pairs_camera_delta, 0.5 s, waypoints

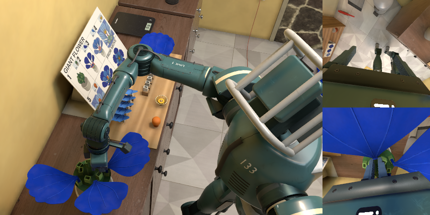R -190 187 1158, -5 61 79, 9 79 -61, 11. L -32 423 872, -5 63 78, -21 -77 61, 110. Base. Camera 1242, 5 -63 -78

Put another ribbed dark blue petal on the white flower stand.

R: position x=-1 y=+4 z=+4 grip=+15 | base forward=+0 left=+0 turn_left=+0.0
